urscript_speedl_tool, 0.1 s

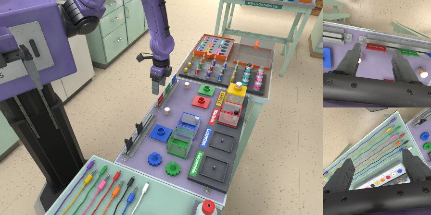R -315 294 369, 0 100 0, 76 0 65, 94. L -12 603 792, -7 100 2, 40 0 92, 62. Base. Camera 704, 0 68 74, 100 0 0

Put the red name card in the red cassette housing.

speedl(in_tool([0.000, 0.000, 0.000, 0.00, 0.00, 0.00]), a=5) # right
rq_move(0) # right
speedl(in_tool([0.000, 0.000, 0.000, 0.00, 0.00, 0.00]), a=5) # left
rq_move(88) # left
set_base([0.000, 0.000, 0.00])
